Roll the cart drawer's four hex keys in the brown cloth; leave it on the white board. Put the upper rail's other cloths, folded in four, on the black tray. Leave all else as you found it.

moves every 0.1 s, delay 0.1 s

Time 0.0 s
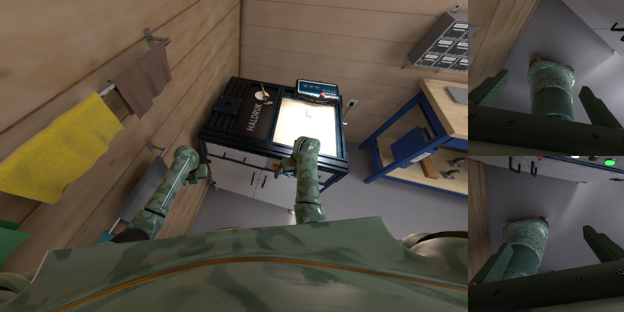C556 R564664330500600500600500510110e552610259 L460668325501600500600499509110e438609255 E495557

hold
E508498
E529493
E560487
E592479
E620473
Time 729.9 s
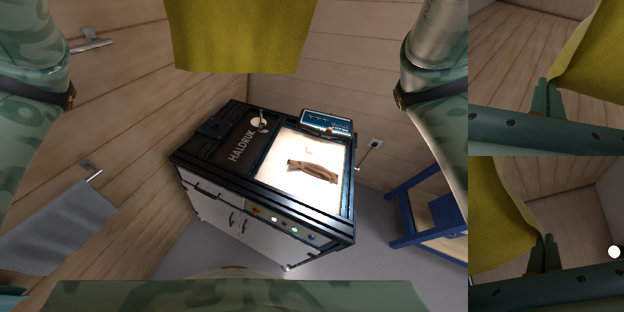C548 R526475333500486599500401486002e577525308 L476475333501486599500599514002e425525309 E500549

B510503483
B514504475
B517505467
B520506461
B523507456
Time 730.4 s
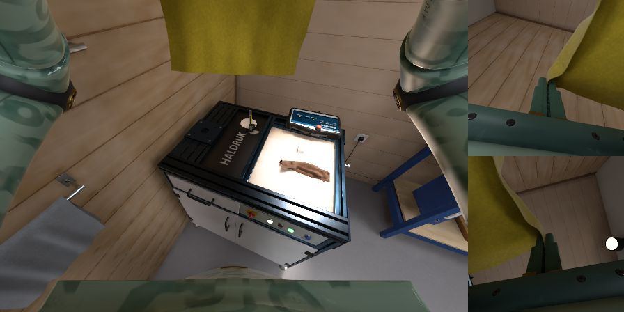C548 R526475333500486599500401486002e576525308 L476475333501486599500599514002e424525306 E500549

B526507452
B527507449
B527508448
B527508449
B526507450
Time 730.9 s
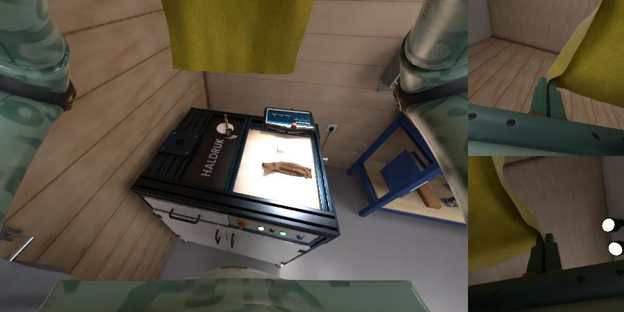C548 R526475333500486599500401486002e576525308 L476475333501486599500599514002e424525305 E500549

B525506453
B522506458
B519506463
B516505469
B512504477
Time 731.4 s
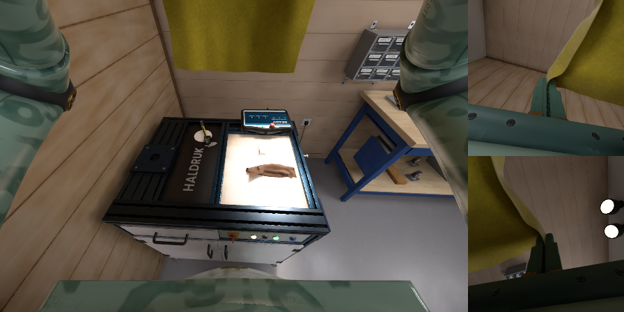C548 R526475333500486599500401486002e576525308 L476475333501486599500599514002e425525307 E500549

B508502485
B504501493
hold
hold
hold
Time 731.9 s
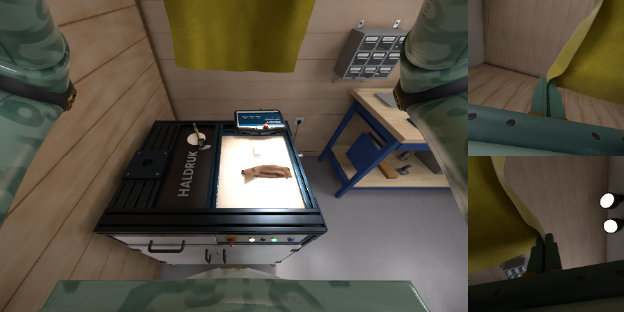C548 R526475333500486599500401486002e577525308 L476475333501486599500599514002e425525309 E500549

hold
hold
hold
hold
hold
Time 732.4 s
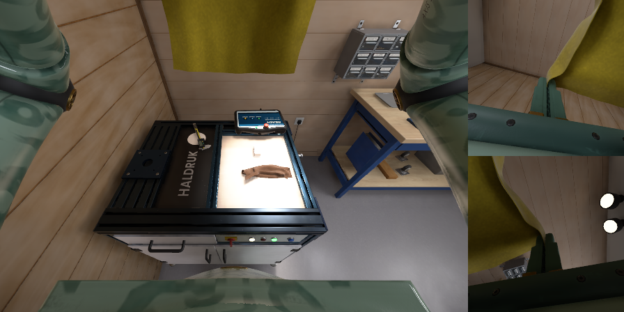C548 R526475333500486599500401486002e577525308 L476475333501486599500599514002e425525309 E500549

hold
R500502500 L500502500
R500506500e498508501 L500506500e501508502
R500511500e496515503 L500511500e504514502
R500516500e495520504 L500516500e505520504
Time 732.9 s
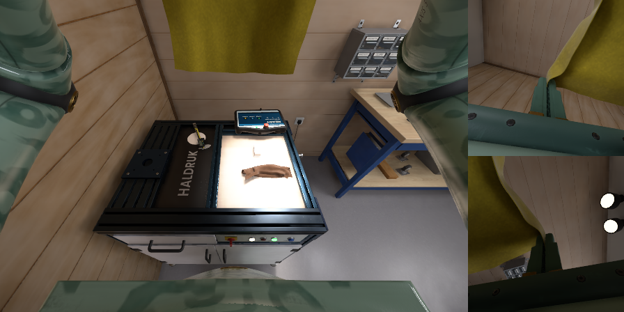C548 R526476332500486599500401486002e577525308 L476475332501486599500599514002e425525309 E500549

R500520501e495523504 L500520501e505523504
R500525500e495527505 L500525500e504527504
R500525500e494528505 L500525500e505527505
R500522500e494525505 L500522500e505524505
R500520500e495522505 L500520500e502519504
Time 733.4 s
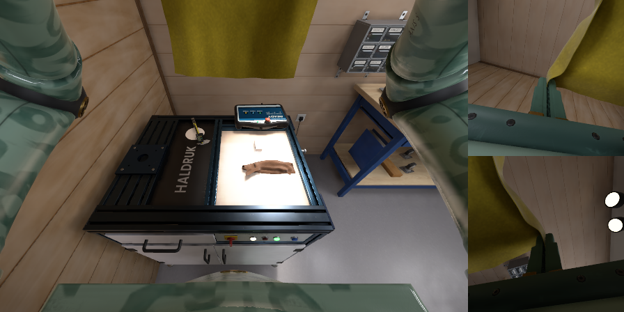C548 R526477331500486599500401486002e574527308 L476477331501486599500599514002e428527309 E500549

R499521499e505514502 L501521500e493510501
R499520499e514504499 L501520499e486503499
R501520500e517501498 L500520499e484502498
R501521500499500500500e516503498 L499521500e485504498
R500518500e512503498 L500518500e487503497
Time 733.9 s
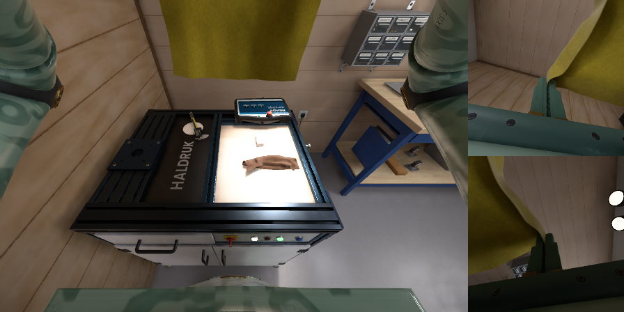C548 R526477328500486599500401486002e578522306 L476477328500486599500599514002e423521307 E500549

R500516500e511502497 L500516500e489501497
R500519499e512502496 L500518499e488501496
R500521499e515500494 L500520499e486500494
R500522499e515499493 L500521499e486500493
R500521499e514500492 L500521499e487500492
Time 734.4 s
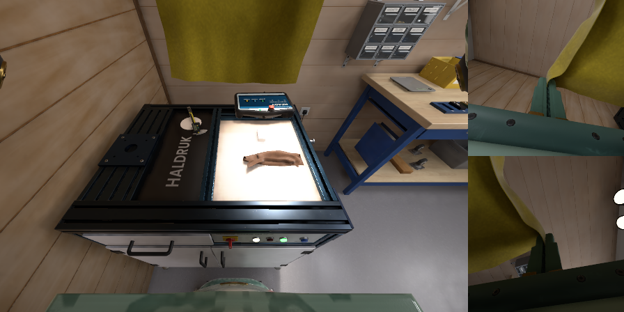C548 R526477325500486599500401486002e585512301 L476477325500486599500599514002e416511301 E500549

R500520499e513499491 L500521499e488500491
R500520499e512498490 L500520499e488499490
R500520499e511497488 L500519498e489498488
R501517498e510498488 L499516498e491499488
R500511497e508498488 L500511498e493499488
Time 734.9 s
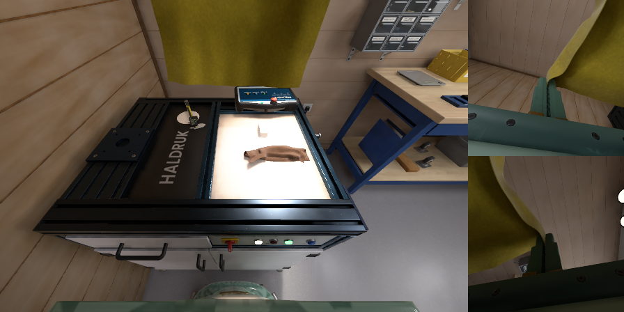C548 R526476320500486599500401486002e592499291 L476476320500486599500599514002e410498291 E500549

R500506498e506493487 L500506497e494494487
R500502498e505492490 L500501497e495492490
Le497495495
hold
R500501501
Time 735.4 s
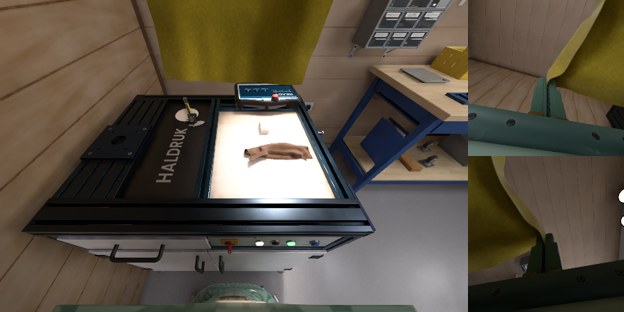C548 R526474318500486599500401486002e595492284 L476474318500486599500599514002e407492284 E500549

hold
hold
hold
hold
hold
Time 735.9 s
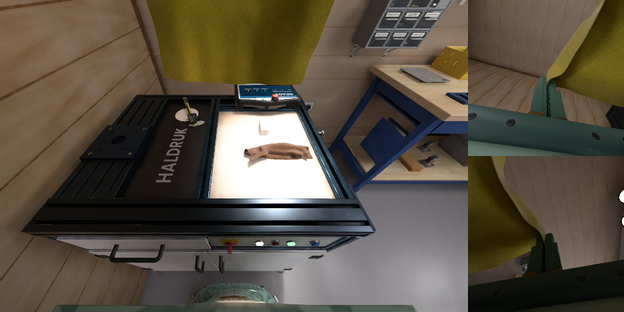C548 R526474318500486599500401486002e595493284 L476474318500486599500599514002e407492284 E500549

hold
hold
hold
hold
hold
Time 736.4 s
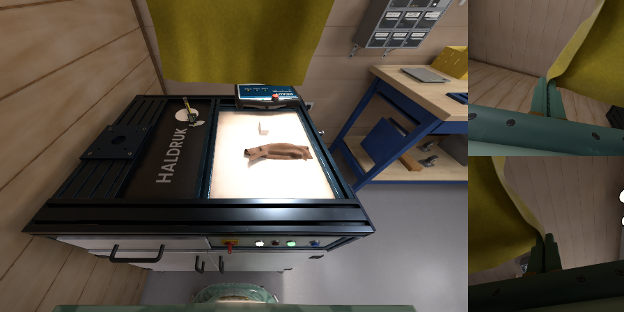C548 R526474318500486599500401486002e595493284 L476474318500486599500599514002e407492284 E500549

hold
hold
R490513507495500500500 L490513507495500500500
R480526514490500500500 L480526514490500500500
R475530518489500500500 L475532518489500500500
R476531517489500500500 L476532518489500500500
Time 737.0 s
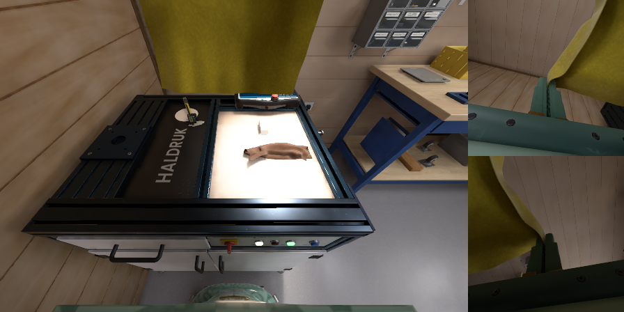C548 R522480321500493600500400493002e591492286 L472480321500493600500600507002e402496285 E500549

R479531516488500500500 L478530516489500500500
R479530515488500500500 L478530515488500500500
R477530515489500499500e478511515 L477531516488500500500
R476530516489500499500e479514516 L477531517489500500500
R477530516488500500500e479516515 L477531516489500500500
